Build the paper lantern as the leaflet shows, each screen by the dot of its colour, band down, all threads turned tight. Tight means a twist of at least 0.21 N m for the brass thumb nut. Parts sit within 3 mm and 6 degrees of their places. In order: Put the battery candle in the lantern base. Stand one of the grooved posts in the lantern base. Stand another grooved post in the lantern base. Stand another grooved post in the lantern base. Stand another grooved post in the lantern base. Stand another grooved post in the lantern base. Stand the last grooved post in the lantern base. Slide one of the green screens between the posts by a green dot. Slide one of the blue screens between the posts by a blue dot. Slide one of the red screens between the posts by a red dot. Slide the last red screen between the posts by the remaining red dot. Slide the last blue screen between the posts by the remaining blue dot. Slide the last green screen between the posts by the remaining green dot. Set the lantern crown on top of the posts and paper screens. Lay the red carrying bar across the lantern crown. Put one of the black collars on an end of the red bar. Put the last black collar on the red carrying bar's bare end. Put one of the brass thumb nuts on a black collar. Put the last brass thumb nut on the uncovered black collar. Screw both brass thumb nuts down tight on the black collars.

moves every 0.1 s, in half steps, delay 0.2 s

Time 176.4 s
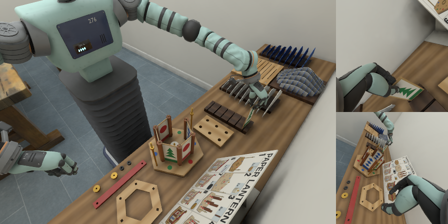C548 R427598294500600500600500508016t513520604i513560605m505536562e336539315 L583631375500600500428500570000t512467605i518456606m504454605e522578450

Lt501491497
hold
L495492504
L483474508500504500500
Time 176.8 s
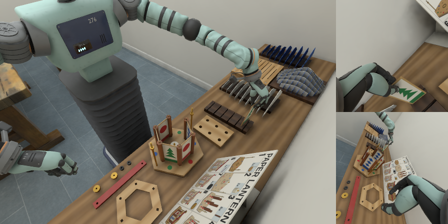C548 R427598294500600500600500508016t513520604i513560605m505536562e336539315 L583631375500600500429500570000t513466605i519456606m504454605e522578450

L468456515500508500500e513484543
L443448524498514501500
L421448531498520501500
L410450534498524501500
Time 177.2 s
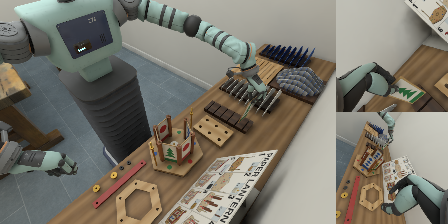C548 R427598294500600500600500508016t513520604i513560605m505536562e336539315 L576623378500600500433500574000t513466605i518456606m504454605e524575460

L409450533498526501500
L410450527500526503500
L410448522500524503500
L409448513498526501500
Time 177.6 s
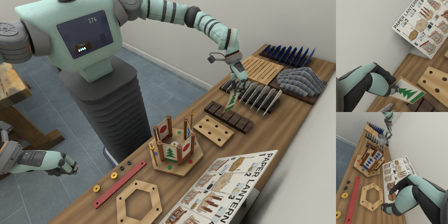C548 R426598294500600500600500508016t513520604i513560605m505536562e337539315 L557613384500600498447502585000t513466605i518456606m504454605e525571476

L408446503498526501500
L411444493500526503500
L411444483500528503500
L412446472498528501500
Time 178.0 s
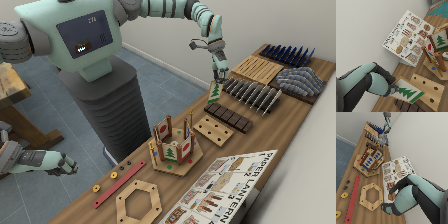C548 R427598294500600500600500508016t513520604i513560605m505536562e337539315 L538602385500600498464502593000t513466605i518456606m504454605e525565481

L416446464498526501500
L420446456498524501500t502491497i499507497m500504498
L422448449498524501500
L424454445497526500500
